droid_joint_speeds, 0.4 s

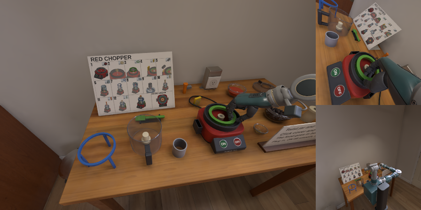R joints 83 99 -76 111 113 -61 -31, 422 -374 111, 5 3 -100, 77 64 6, 8, tips 15 35 124, 25 56 125, 7 59 125, -10 43 56, -22 42 51. Torso joints 617. Base. Camera 134 -17 485, 74 -11 -67, -15 -99 0

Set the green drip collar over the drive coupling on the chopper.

[0.00, -0.02, 0.01, -0.01, -0.01, 0.00, 0.02, 0.87, -0.005, -0.037, 0.011, 0.005, 0.024, 0.008, 0.002, 0.021, 0.008, 0.000, 0.000, 0.000, 0.000, 0.000, 0.000, 0.000, 0.000, 0.000, 0.000]
